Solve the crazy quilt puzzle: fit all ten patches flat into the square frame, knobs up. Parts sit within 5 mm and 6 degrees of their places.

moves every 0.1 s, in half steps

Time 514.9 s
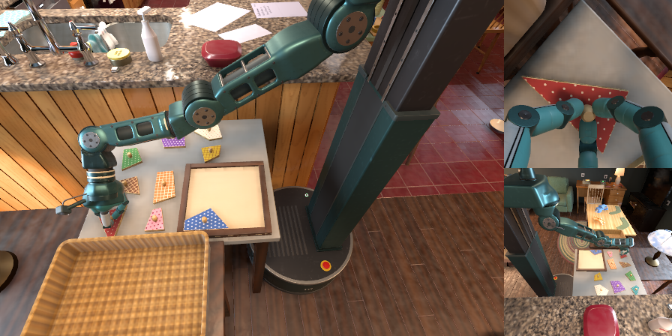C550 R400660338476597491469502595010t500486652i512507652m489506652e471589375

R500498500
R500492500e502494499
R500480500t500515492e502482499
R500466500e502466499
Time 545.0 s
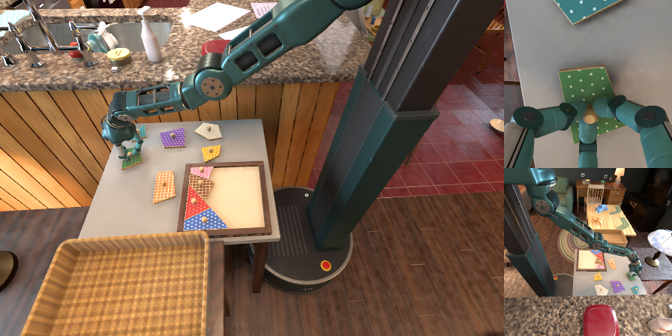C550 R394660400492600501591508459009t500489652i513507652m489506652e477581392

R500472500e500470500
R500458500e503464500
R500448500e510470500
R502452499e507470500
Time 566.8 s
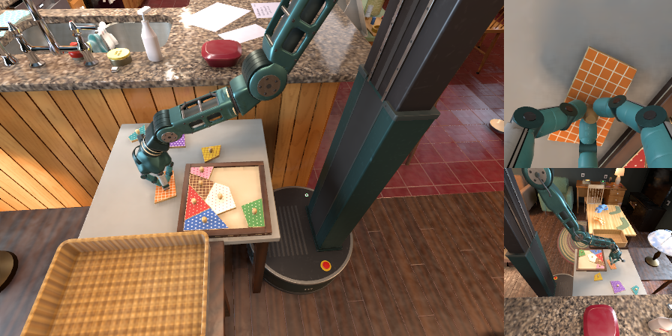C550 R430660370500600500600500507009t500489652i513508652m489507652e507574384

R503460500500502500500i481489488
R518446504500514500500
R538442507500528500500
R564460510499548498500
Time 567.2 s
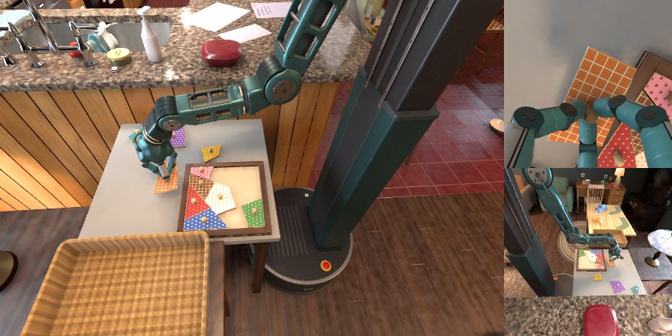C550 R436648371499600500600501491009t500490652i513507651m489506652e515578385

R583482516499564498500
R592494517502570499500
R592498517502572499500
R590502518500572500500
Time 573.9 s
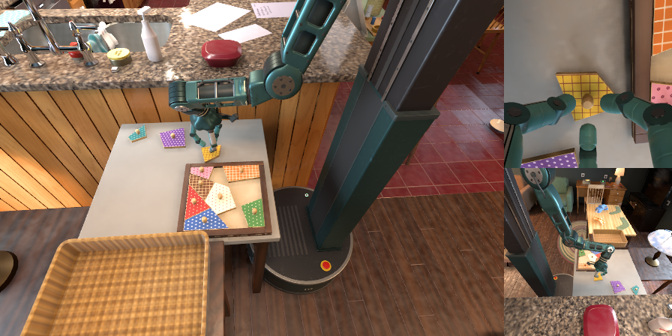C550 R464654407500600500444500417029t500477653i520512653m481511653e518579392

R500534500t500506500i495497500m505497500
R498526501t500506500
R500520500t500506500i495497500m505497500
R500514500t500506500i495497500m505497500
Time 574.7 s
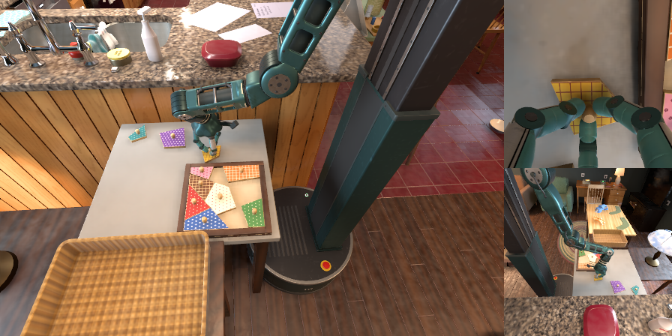C550 R464660407500600500444500417011t500487654i513507654m488507654e516579392

Rt500515490i479488485m520488485
Rt500516490m521488485
R500496500t500515491m520489486
R500478500t500515492m520489487
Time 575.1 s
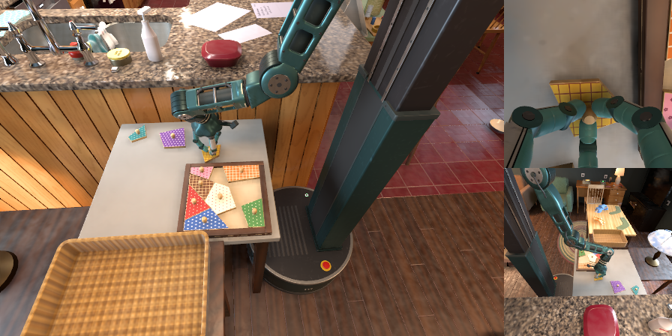C550 R464659407500600500444500417009t500488652i512507653m489506652e516579392

R502460496501502502500
R507444485500510507500
R513438471496518515500
R521454455492528533500
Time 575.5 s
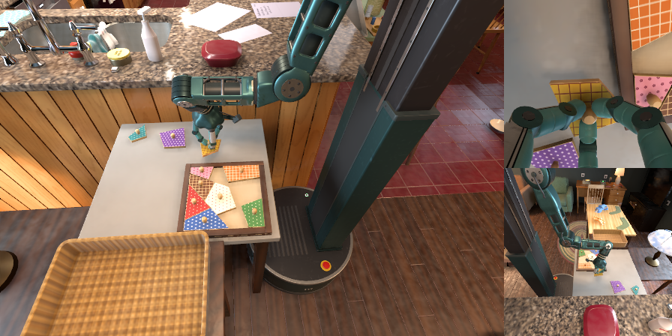C550 R465647402490600499436493423009t500488652i512507653m489506652e523581392

R528472440488536548500
R533482424480546547500
R535488410470554537500
R536494404464556522500
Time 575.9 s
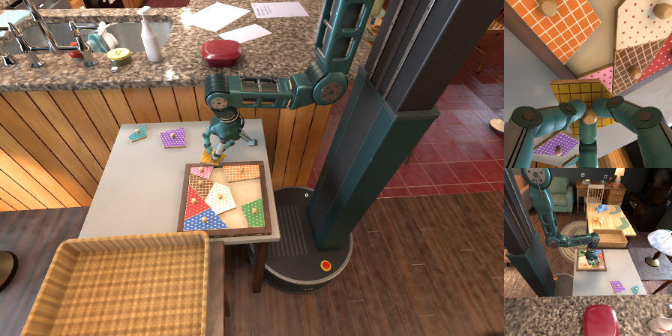C550 R472643385459591494420461454009t500488652i512507653m489506652e545583392

R535498400460556507500
R534502398461556494500
R536504397464556482500
R534506398470556470500
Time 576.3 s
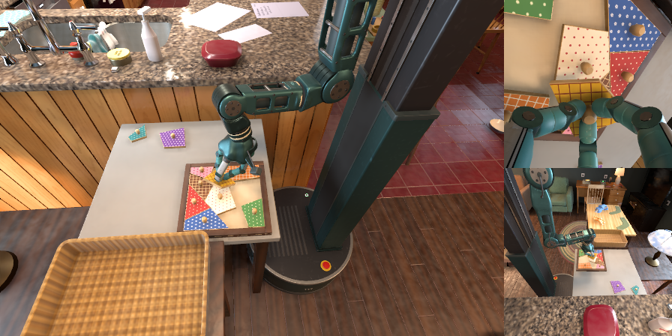C550 R480643362461591488408461503009t500488652i512507653m489506652e549583394

R531506403480554460500
R525510412493550453500
R522514425503544450500
R518522440508536457500
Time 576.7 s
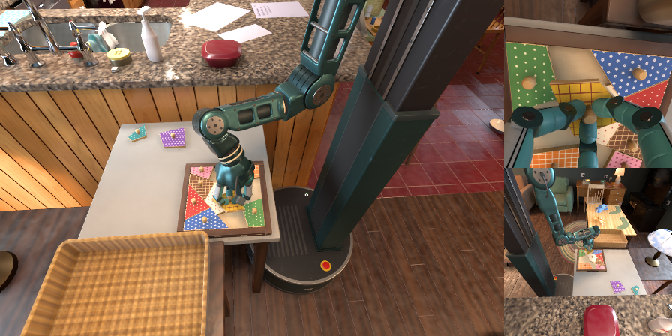C550 R486646346486599495407489535009t500488652i512507653m489506652e535583387

R513532453509528468500
R507536472505516484500
R505532489499506496500
R502520496
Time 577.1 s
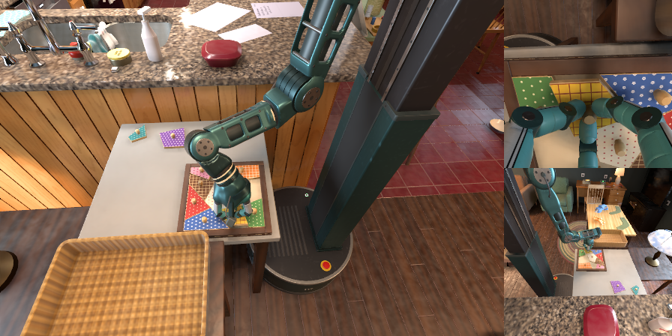C550 R489654340500600500412500547009t500488652i512507653m489506652e528581382

R500506500
R498500501500500500500
hold
hold
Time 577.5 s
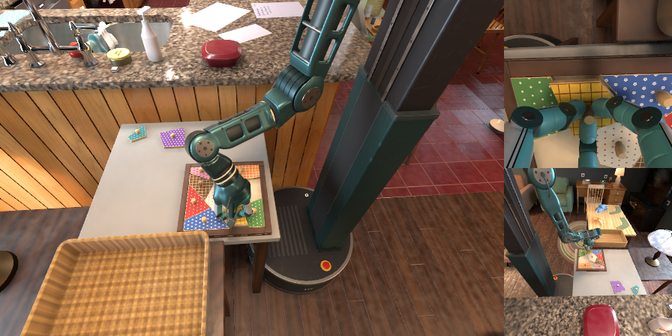C550 R488654340500600500412500547009t500488652i512507653m489506652e527581382

R502502499500502503500
R503506500498504504500
R503508500
R500506500
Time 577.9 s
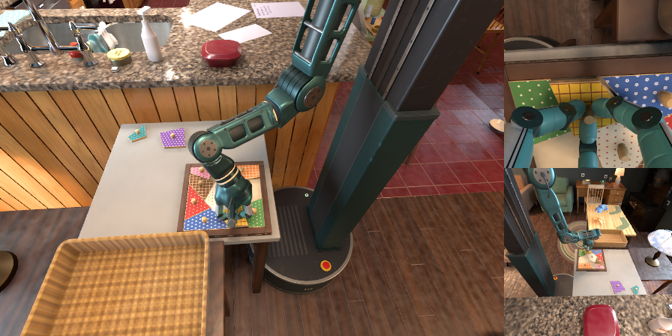C550 R489655340498600499413499548009t500488652i512507653m489506652e529581383

R500506500t500514492i479489486m520489487
R500506500
R500506500
R500506500
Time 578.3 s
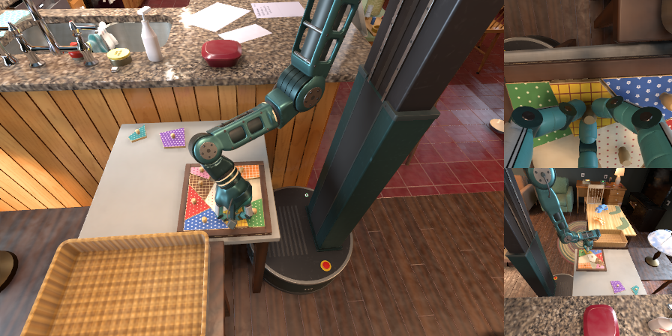C550 R489657340498600499413499548009t500488652i512507652m489506652e528581382

R500506500
R500506500
R502504499
R502504499
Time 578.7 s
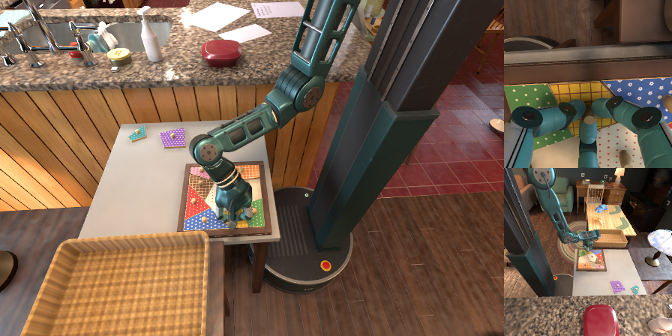C550 R489658340498600499413499548009t500488652i512507652m489506652e528581382

hold
R500502500
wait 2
Rt500507497i489494494m510494495
Rt500501500i499500500m501500500
Rt500499500i501500500m499500500
Rt500499500i501501500m499501500
Rt500498499i501501499m499501499
Rt500497499i502501499m498501499
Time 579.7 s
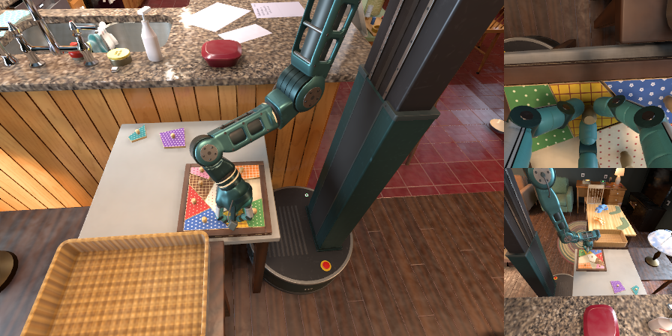C550 R489658340498600499412499548013t500486652i514508653m487508652e528581382

Rt500494500i505503500m495503500
Ri505503500m494503500
Rt500496501i503502501m496502501
Rt500497501i501500500
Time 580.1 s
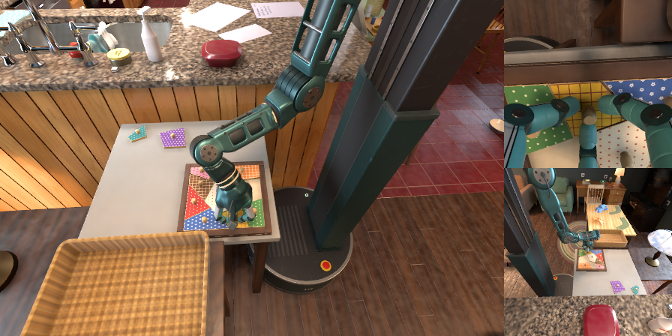C550 R489658340498600499412499548023t500481652i518510652m483510652e528581382

R500490500t500494501i502501500m497501501
R500472500500502500500t500494501
R493458510500510500500t500497500m498501500
R482452526500522500500t500500499
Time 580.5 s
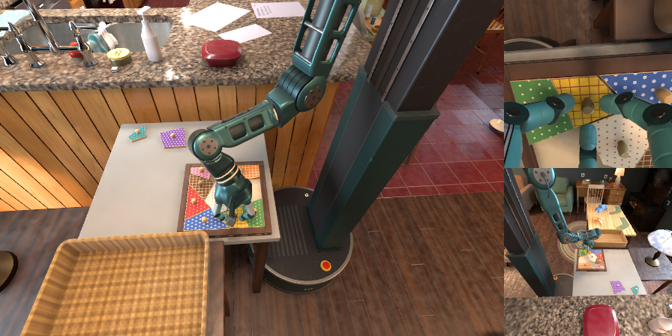C550 R488653340498600499414499551030t500475653i520511652m480512653e530582383

R467460546500536500500
R453478564500552500500t500501500
R445492577502562499500
R443498581502566499500
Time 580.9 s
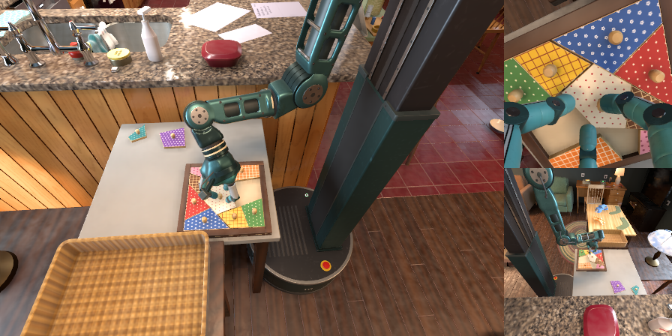C550 R479647354499600500438499579030t500476652i520512652m480512653e531582388

R440500581501568502500
R440500581501566502500
R440500584502566499500
R439500582502568499500
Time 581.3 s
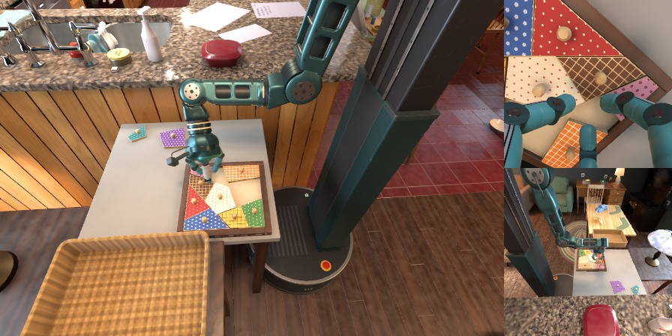C550 R466647372500600500485500599030t500477653i520512653m480512653e529582391

R440500581501568502500
R440500581501566502500
R440500581501566502500
R439500582501566502500
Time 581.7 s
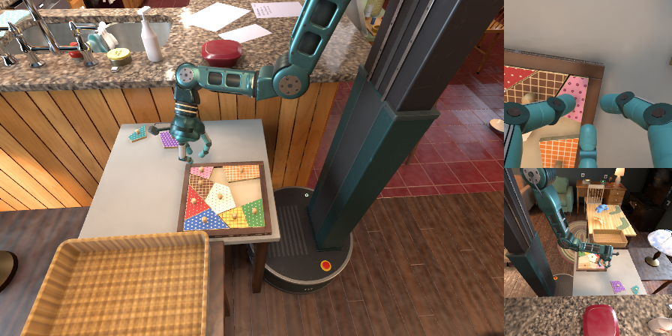C550 R452647390500600500536500593030t500477653i520512653m480512653e523581395

R440500581501566502500
R440500581503566500500
R440500581503566500500
R442500580501564502500
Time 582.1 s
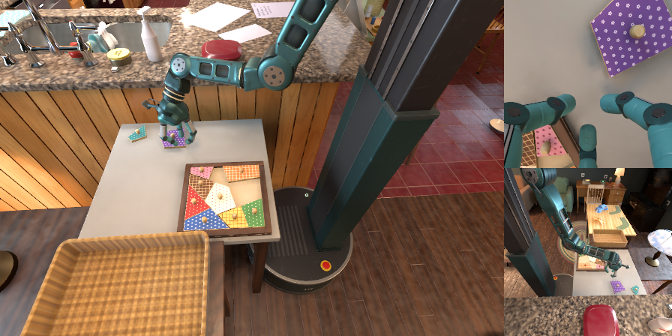C550 R441647406501600500573499569030t500477653i520512653m480512653e515578401

R447500573501560502500
R455498563501552502500
R462502550501542502500
R471506538501532502500
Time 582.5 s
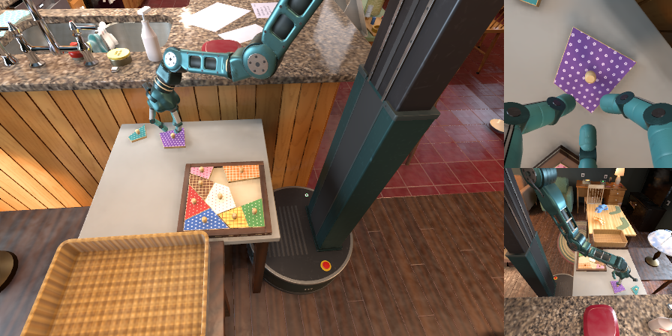C550 R429647422500600499596500528030t500477653i520512653m480512653e506573406

R482506523501518502500
R493504508503508500500
hold
hold
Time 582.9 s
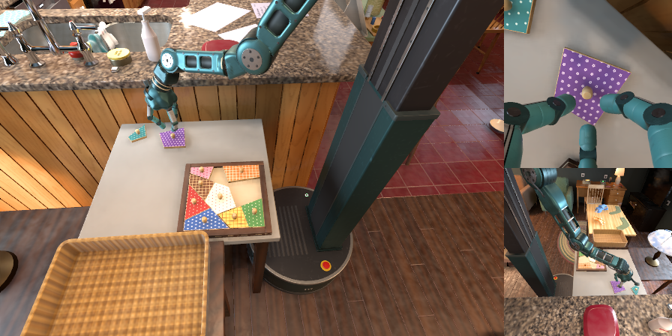C550 R427648425500600500598500519030t500477653i520512653m480512653e503572407

hold
R500514500
R498528501500498500500
R498534501
